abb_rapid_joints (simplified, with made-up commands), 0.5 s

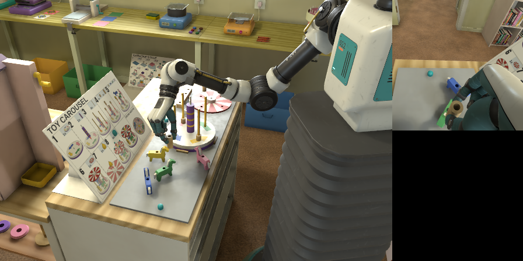R joints 26 13 89 51 -93 -21, 510 -184 957, -23 30 -93, 78 62 0, 7, tips 15 31 124, 15 62 125, 7 44 70, -9 41 62, -21 39 56. Torso joints 449. Base. Camera 539 750 1652, -10 -81 -58, -99 13 0
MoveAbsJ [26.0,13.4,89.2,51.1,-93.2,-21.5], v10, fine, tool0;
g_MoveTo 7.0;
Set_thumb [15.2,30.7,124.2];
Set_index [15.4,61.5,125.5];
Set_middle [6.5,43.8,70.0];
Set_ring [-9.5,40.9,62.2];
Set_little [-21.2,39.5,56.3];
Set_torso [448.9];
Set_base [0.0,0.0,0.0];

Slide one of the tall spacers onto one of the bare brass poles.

MoveAbsJ [30.6,30.6,87.2,69.8,-98.6,-23.5], v300, fine, tool0;
g_MoveTo 0.0;
Set_thumb [15.8,34.5,123.6];
Set_index [16.3,58.3,124.7];
Set_middle [6.4,43.6,70.4];
Set_ring [-9.6,41.1,62.2];
Set_little [-21.0,39.5,56.1];
Set_base [0.2,0.2,0.0];
